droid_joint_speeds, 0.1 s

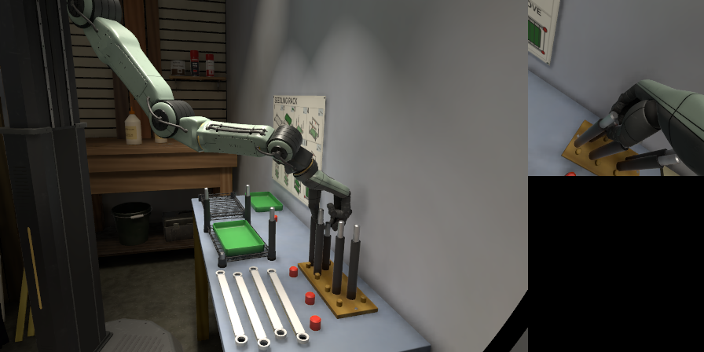R joints 20 36 53 29 -61 -50, 773 -145 144, 5 2 -100, 93 36 5, 15, tips 19 40 149, 31 74 150, 8 73 149, -13 49 80. Torso joints 759. Base. Camera 684 -1015 476, -10 97 -23, 99 10 2

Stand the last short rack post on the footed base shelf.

[0.00, 0.00, 0.00, 0.00, 0.00, 0.00, 0.94, 0.000, 0.019, 0.000, 0.000, -0.024, 0.001, 0.000, -0.016, 0.000, 0.000, 0.000, 0.000, 0.000, 0.000, 0.000, 0.00]
